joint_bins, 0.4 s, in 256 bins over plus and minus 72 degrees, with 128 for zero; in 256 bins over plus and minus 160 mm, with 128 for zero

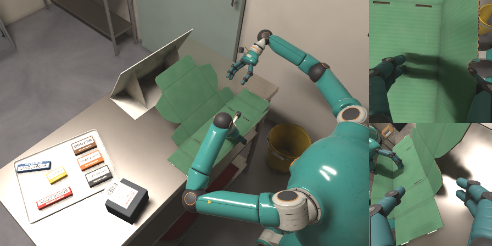R joints 86 64 -32 63 124 -89 50, 617 -220 86, 0 83 -56, 86 -29 -42, 90, tips 0 -54 146, 12 52 147, -12 53 146. L joints 84 46 -34 116 85 -92 80, 449 14 24, 1 -47 -88, -100 -2 0, 91, tips 0 55 145, 12 -50 147, -12 -56 145. Torso joints 362. Base. Camera 63 755 1158, 41 -45 -79, -74 -67 0

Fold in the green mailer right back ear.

122 128 127 144 122 137 131 182 128 128 128 128 128 128 128 128 128 128 128 128 128 128 128 128 158 128 129 128 128 127 128 128 127 128 128 128 128 128
